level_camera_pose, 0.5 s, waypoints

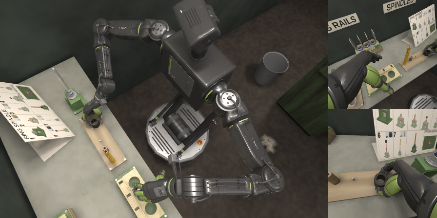R -316 1160 434, 10 86 -50, -98 1 -18, 39, tips 15 18 124, 24 72 125, 6 73 125, -10 40 63, -21 40 57. L -15 915 113, -19 90 39, 90 0 44, 96, tips 15 12 123, 21 -106 124, 4 -106 125, -13 -107 122, -28 -104 102. Base. Camera 2005, 4 91 41, 100 -5 0
R421790359510586450402501482039t500500500i500500500m500500500r500500500l500500500 L496729278481590539590500544096t500500500i500500500m500500500r500500500l500500500 B500500500

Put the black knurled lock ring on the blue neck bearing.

R421770359510585449402500481025t502517496i499492498m500492498r500500495l500500497
